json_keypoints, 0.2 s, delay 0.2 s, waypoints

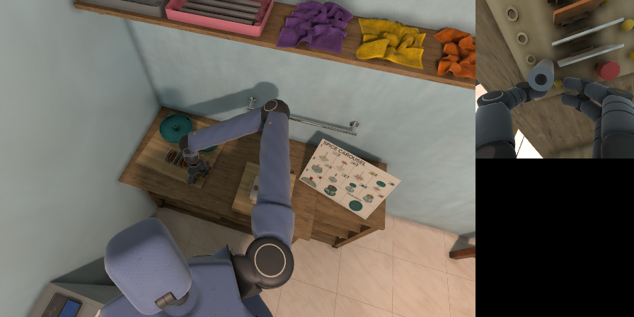R 665 -76 37, 1 -2 -100, 50 -87 2, 23, tips 0 -24 158, 15 22 160, -15 22 160. Base. Camera 25 -134 1371, 46 -13 -88, -27 -96 0
{"arm": {"points": [663.0, -74.4, 156.6, 653.9, -57.8, 36.2, 675.5, -95.1, 37.2], "thumb": [0.0, -23.6, 158.4], "index": [15.2, 22.3, 159.7], "middle": [-15.2, 21.7, 159.8]}, "base": [0.0, 0.0, 0.000]}

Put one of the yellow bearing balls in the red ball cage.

{"arm": {"points": [666.1, -77.3, 148.6, 658.7, -63.3, 28.2, 677.4, -95.7, 29.1], "thumb": [0.0, -19.2, 156.6], "index": [15.2, 19.3, 158.5], "middle": [-15.2, 18.7, 158.6]}, "base": [-0.4, 0.0, 0.000]}
